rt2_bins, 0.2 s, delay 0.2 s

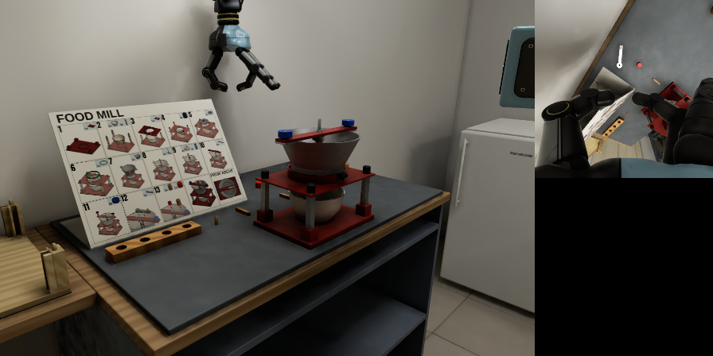R 844 -251 298, -3 -2 -100, -95 -30 4, 26, tips 0 -26 158, 30 123 159, 0 23 160, -30 125 157. Base. Camera 175 722 393, 47 -83 -29, -87 -50 0

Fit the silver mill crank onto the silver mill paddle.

0 131 126 113 129 129 123 213 128 128 128 128 128 128 128 128 128 128 128 128 128 128 128
